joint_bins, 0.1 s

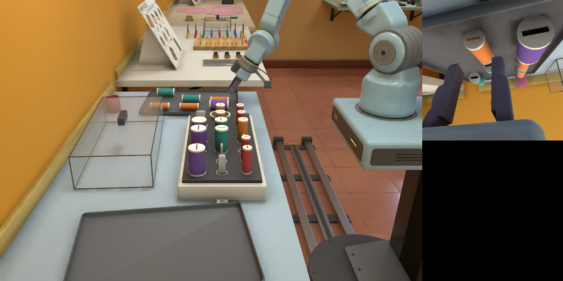R joints 53 44 23 125 -12 -15 -19, 491 -241 62, 52 -2 -86, 3 100 0, 34. Torso joints 523. Base. Camera 546 1113 514, 1 -90 -43, -100 -1 0

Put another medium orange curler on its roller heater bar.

128 131 128 127 128 124 128 119 128 128 128 128
